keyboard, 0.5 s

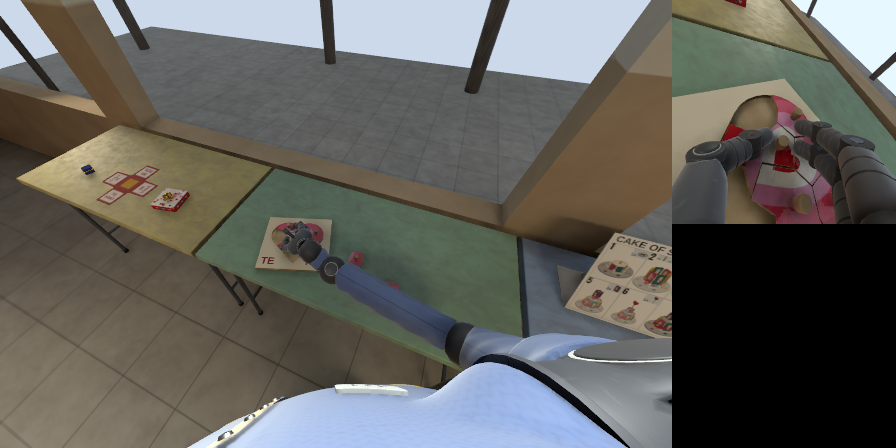R -191 834 640, -41 57 71, 66 -35 66, 25, tips 0 -25 176, 15 22 178, -15 23 178. Base. Head -10 50. Camera 881, 0 77 64, 100 0 0

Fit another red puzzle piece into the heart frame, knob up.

> d18 r35 s10 e2 thumb 0 6 0 middle 0 -1 0
